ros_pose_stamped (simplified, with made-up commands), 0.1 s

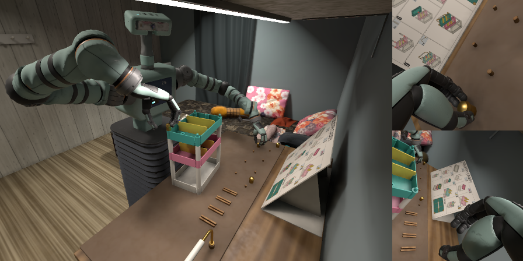R 485 -353 1178, 6 7 -100, 61 79 9, 30, tips 13 18 104, 18 61 105, 4 61 105. L 546 287 835, 0 0 -100, -92 39 0, 16, tips 13 -24 104, 18 -52 106, 3 -54 105. Base. Camera 815 -660 1374, -53 72 -44, 81 59 -2
right_pose: {position: {x: 0.4851, y: -0.3534, z: 1.1781}, orientation: {x: 0.322, y: 0.946, z: 0.042, w: 0.016}}
right_gripper: {position: 0.0301}
right_thumb: {thumb_x: 0.0127, thumb_y: 0.0181, thumb_z: 0.1044}
right_index: {index_x: 0.0182, index_y: 0.0607, index_z: 0.1051}
right_middle: {middle_x: 0.0039, middle_y: 0.0608, middle_z: 0.1047}
left_pose: {position: {x: 0.5462, y: 0.2870, z: 0.8348}, orientation: {x: 0.554, y: -0.833, z: 0.001, w: 0.001}}
left_gripper: {position: 0.0164}
left_thumb: {thumb_x: 0.0132, thumb_y: -0.0238, thumb_z: 0.1042}
left_index: {index_x: 0.0182, index_y: -0.0522, index_z: 0.1056}
left_middle: {middle_x: 0.0033, middle_y: -0.0535, middle_z: 0.1050}
base: {forward: 0.0000, left: 0.0000, turn_left: 0.000}

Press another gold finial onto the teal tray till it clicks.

right_pose: {position: {x: 0.4850, y: -0.3535, z: 1.1781}, orientation: {x: 0.321, y: 0.946, z: 0.042, w: 0.016}}
right_gripper: {position: 0.0298}
right_thumb: {thumb_x: 0.0128, thumb_y: 0.0182, thumb_z: 0.1044}
right_index: {index_x: 0.0182, index_y: 0.0614, index_z: 0.1051}
left_pose: {position: {x: 0.5462, y: 0.2872, z: 0.8347}, orientation: {x: 0.554, y: -0.833, z: 0.001, w: 0.001}}
left_gripper: {position: 0.0137}
left_thumb: {thumb_x: 0.0132, thumb_y: -0.0228, thumb_z: 0.1042}
left_index: {index_x: 0.0172, index_y: -0.0522, index_z: 0.1056}
left_middle: {middle_x: 0.0033, middle_y: -0.0485, middle_z: 0.1050}
base: {forward: 0.0000, left: 0.0001, turn_left: 0.000}
